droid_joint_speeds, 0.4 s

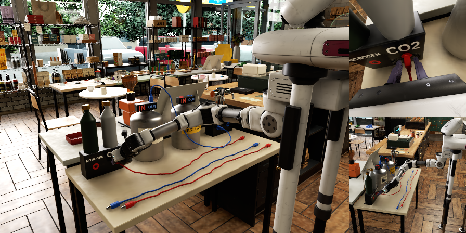R joints 9 83 -101 90 -148 76 94, 846 326 62, 76 2 -65, 1 -100 -2, 32. Torso joints 573. Base. Camera -198 815 614, 75 -60 -29, -63 -78 -1

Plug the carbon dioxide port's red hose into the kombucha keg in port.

[0.06, 0.08, 0.03, 0.25, 0.10, 0.24, 0.00, 0.71, 0.000, 0.000, 0.000, 0.000]
